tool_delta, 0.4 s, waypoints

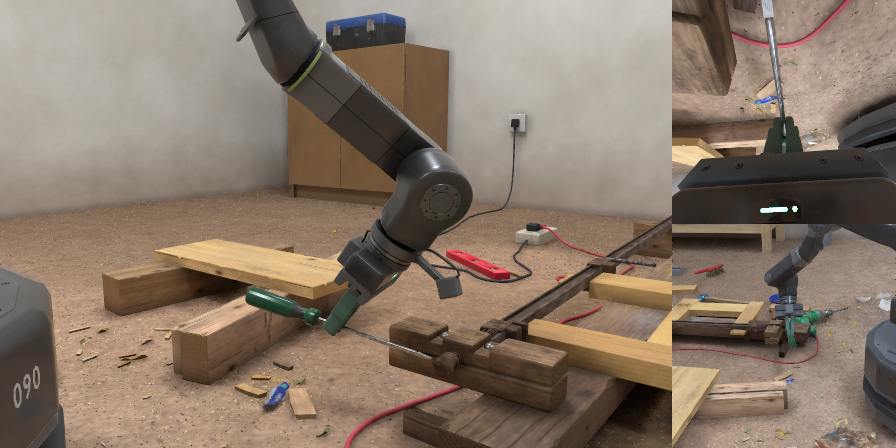R -2 254 732, -52 82 25, -43 0 -90, 5. Camera 405, 0 16 99, 100 1 0

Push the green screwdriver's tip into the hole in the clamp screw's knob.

R514500493500500500496
